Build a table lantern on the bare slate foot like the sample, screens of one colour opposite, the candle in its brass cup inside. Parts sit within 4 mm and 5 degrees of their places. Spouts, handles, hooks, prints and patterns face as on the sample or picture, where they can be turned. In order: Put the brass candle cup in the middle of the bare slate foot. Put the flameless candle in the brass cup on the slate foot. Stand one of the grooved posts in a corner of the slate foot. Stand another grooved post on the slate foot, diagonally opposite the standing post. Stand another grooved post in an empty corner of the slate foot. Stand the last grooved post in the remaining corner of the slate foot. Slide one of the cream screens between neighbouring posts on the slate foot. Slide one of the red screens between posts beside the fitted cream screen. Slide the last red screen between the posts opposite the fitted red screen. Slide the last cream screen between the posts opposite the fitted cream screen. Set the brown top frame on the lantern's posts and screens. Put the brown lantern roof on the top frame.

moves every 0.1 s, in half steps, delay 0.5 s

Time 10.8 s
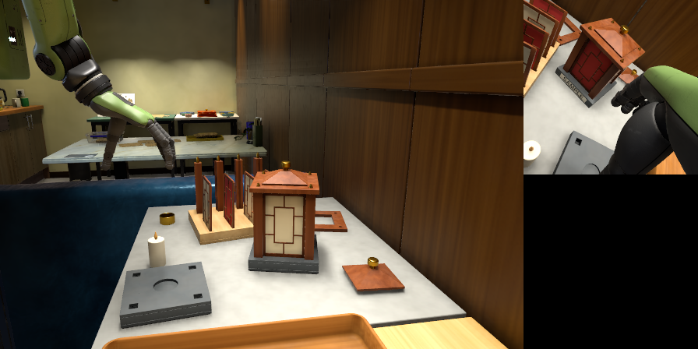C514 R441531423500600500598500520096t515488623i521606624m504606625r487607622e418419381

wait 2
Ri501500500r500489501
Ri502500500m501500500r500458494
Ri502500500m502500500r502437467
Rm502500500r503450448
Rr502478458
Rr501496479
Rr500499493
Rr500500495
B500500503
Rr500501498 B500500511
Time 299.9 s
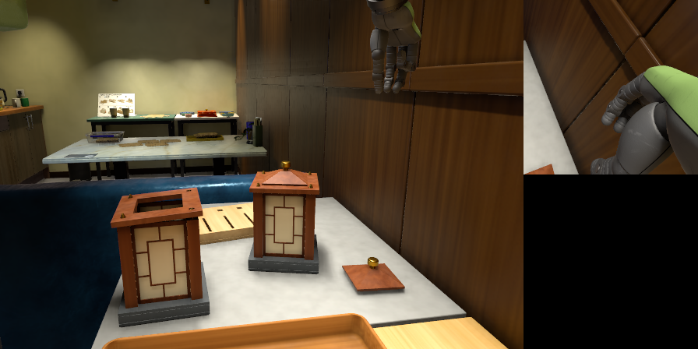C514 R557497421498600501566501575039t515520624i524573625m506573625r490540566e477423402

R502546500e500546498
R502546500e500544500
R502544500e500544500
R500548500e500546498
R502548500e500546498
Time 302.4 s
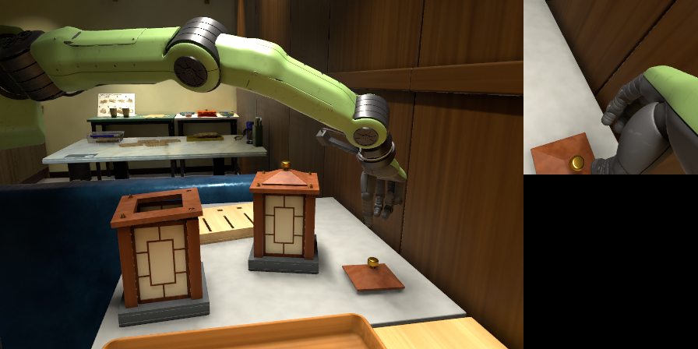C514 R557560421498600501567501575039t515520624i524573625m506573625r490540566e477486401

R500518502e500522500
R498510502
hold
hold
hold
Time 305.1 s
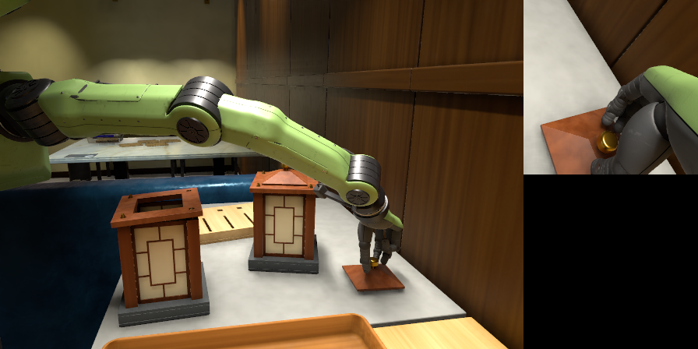C514 R558582421500600500570500571039t515520624i524573625m506573625r490540566e477505401

Rt500504500i500495500m500496500
Rt500504500i500495500m500496500
Rt500504500i500495500m500496500
Rt500504500i500494500m500496500
Rt500504500i500494500m500496500
Rt500504500i500494500m500496500
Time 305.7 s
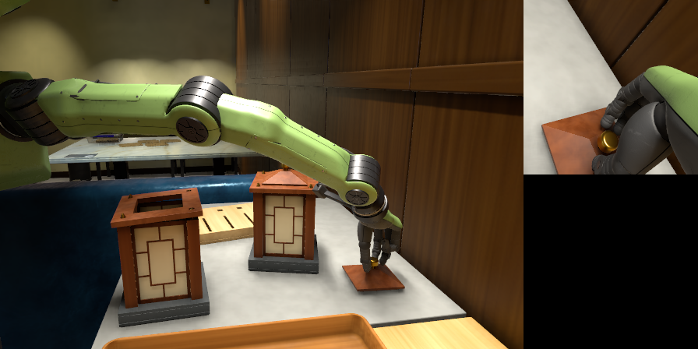C514 R558582421500600500570500571029t515524624i524568625m506569625r490540566e477505401

Rt500499500i500499500m500496501
Rm500496500
Rm500495500
Rt500502499i499498499m500499499
Rt501511497i499494498m500497498r500500499
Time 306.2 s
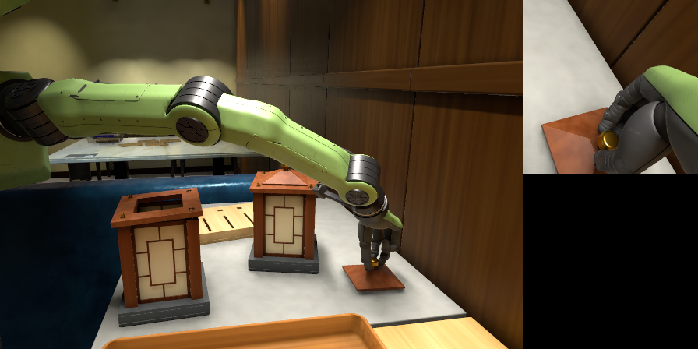C514 R558582421500600500570500571018t515529625i524561626m506563625r490540566e477505401

Rt501516496i499492498m500496498r500500497
Rt501516496i499492498m500494498
Rt501516496i498491497m500493497r500500497
Rr500500497
Rr500500497
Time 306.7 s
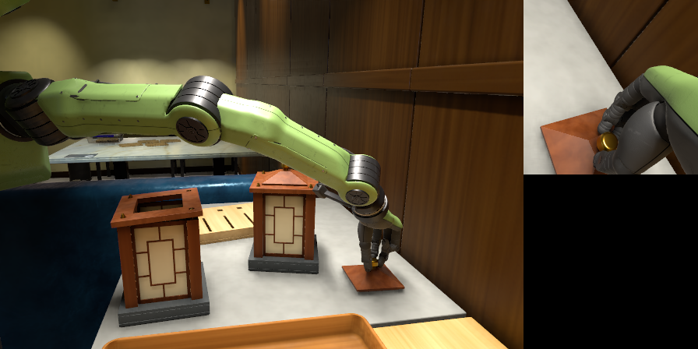C514 R558582421500600500570500571016t515528624i524560625m506559625r490540566e477505401

Rr500500497
hold
Rr500501497
R500496500
R500488500e500490500
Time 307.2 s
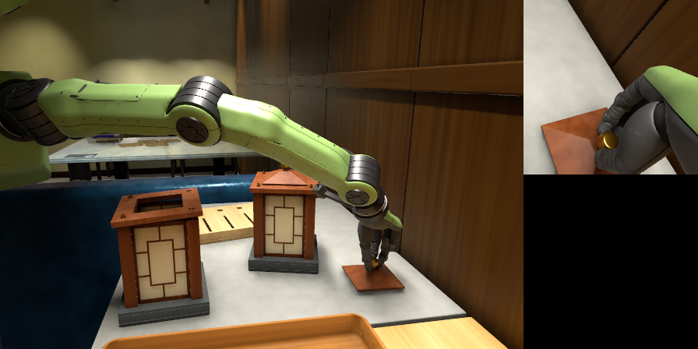C514 R558582421500600500570500571014t515530624i524559626m506559625r490540561e477505401

R500480500r500501498e500480500
R498472502e500472500
R498466502e500466500
R498458500t502518495i498490497r500501499e500460500
R500452500t502520493i498489496m499492496e500456500
R498446500t503522493i498488496m499491496e500454502
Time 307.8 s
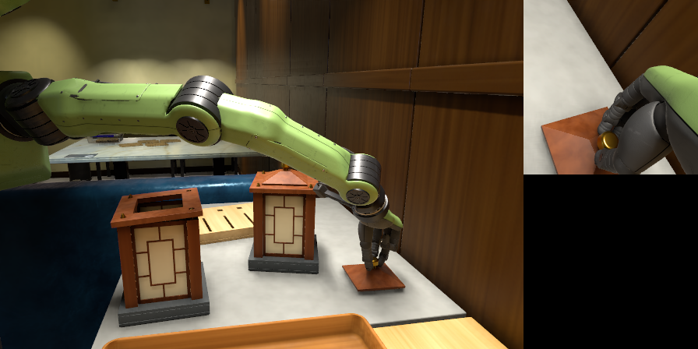C514 R558581421500600500570500571014t515530624i524559626m506559625r490541557e477503401

R498444500i498488495e502454502
R498446500e500454502
R498450500t502521493e500454502
R498450500e500454502
R498452500e500456500
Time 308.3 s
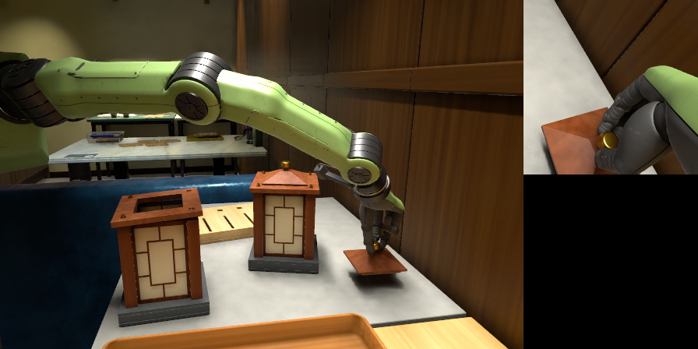C514 R558570421500600500570500571014t515530624i524559626m506559625r490543555e477492401

R496454502e500456500
R496454502e500456500
R498452500e500454500
R498452500e500456500
R498452500e500454500
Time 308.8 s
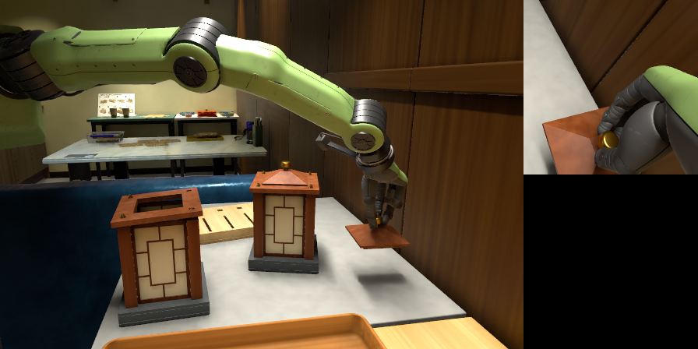C514 R558557421500600501570500572013t515530624i524559625m505559625r490543555e477479401

R496450500e500456500
R496450500e500456502
R498450502e500454502
R498450502e500454502
R496452500e500454500
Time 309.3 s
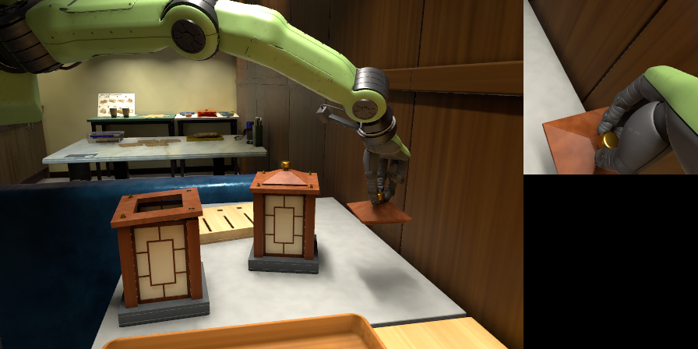C514 R558545421500600501570500572013t515530624i524559625m505559625r490543555e477467401

R496452500e500456500
R496452500e500456500
R498452502e500454500
R498450502e500454502
R498452500e500454500
